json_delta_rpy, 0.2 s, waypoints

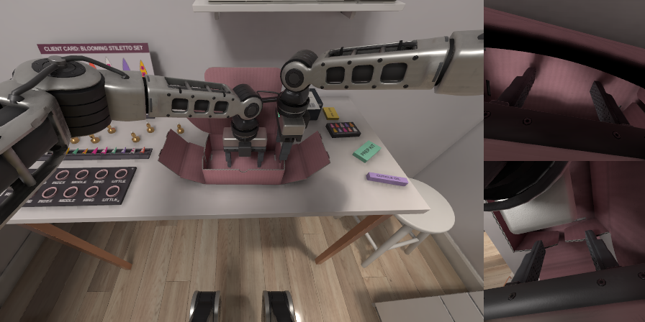R 478 -111 81, 1 0 -100, 100 0 1, 59. L 475 -8 15, 1 0 -100, 0 -100 0, 80. Base. Head 0 50. Camera 113 0 452, 64 0 -76, 0 -100 0

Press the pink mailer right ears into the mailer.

{"right": {"position": {"x": -1.8, "y": -1.1, "z": -12.3}, "rotation": {"roll": -0.1, "pitch": 1.1, "yaw": 0.3}}, "left": {"position": {"x": -0.1, "y": 0.9, "z": -7.3}, "rotation": {"roll": 0.1, "pitch": 0.3, "yaw": 0.2}, "grip": 0.73}, "base": {"forward": -0.1, "left": 0.0, "turn_left": 0.0}, "head": {"pan": 0.0, "tilt": -0.1}}
